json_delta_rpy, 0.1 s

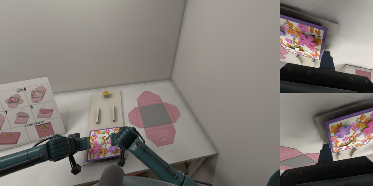R 447 5 40, 50 7 -86, 1 100 8, 0. L 450 188 39, 50 -8 -86, 1 100 -9, 0. Base. Head -10 42. Camera 111 -14 627, 73 -13 -67, -17 -98 0

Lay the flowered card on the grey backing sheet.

{"right": {"position": {"x": 0.0, "y": 2.5, "z": -0.3}}, "left": {"position": {"x": -0.3, "y": -2.6, "z": -0.4}}}
